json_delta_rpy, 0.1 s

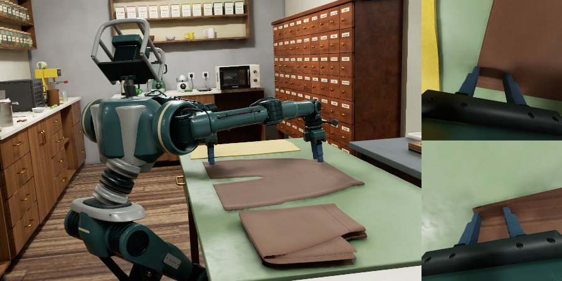R 629 -403 816, 10 -7 -99, -66 -75 -1, 44. L 391 -34 814, 0 0 -100, -67 -74 0, 46. Base. Camera -943 -1254 1238, 73 66 -18, 66 -75 -6

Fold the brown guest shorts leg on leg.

{"right": {"position": {"x": 0.1, "y": -0.2, "z": -0.6}}, "left": {"position": {"x": -0.1, "y": 0.0, "z": -0.4}}}
